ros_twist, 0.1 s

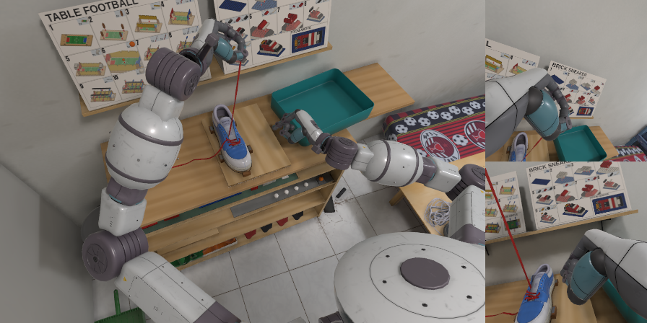R 780 -104 970, 52 63 -57, 85 -33 41, 0, tips 30 55 100, 26 59 153, 8 55 93. L 795 23 1337, 8 -85 -51, -99 0 -16, 0, tips 24 -49 134, 28 -65 136, 9 -56 78. Base. Camera 176 271 1826, 51 -20 -84, -37 -93 0

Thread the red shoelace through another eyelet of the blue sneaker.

right_twist: {linear: {x: 0.000, y: 0.000, z: 0.000}, angular: {x: 0.00, y: 0.00, z: 0.00}}
right_gripper: {position: 0.000}
right_thumb: {thumb_x: 0.000, thumb_y: 0.000, thumb_z: 0.000}
right_index: {index_x: 0.000, index_y: 0.000, index_z: 0.000}
right_middle: {middle_x: 0.000, middle_y: 0.000, middle_z: 0.000}
left_twist: {linear: {x: -0.005, y: 0.003, z: 0.014}, angular: {x: 0.00, y: 0.00, z: 0.00}}
left_gripper: {position: 0.000}
left_thumb: {thumb_x: 0.000, thumb_y: 0.000, thumb_z: 0.000}
left_index: {index_x: 0.000, index_y: 0.000, index_z: 0.000}
left_middle: {middle_x: 0.000, middle_y: 0.000, middle_z: 0.000}
cmd_vel: {linear: {x: 0.000, y: 0.000}, angular: {z: 0.00}}
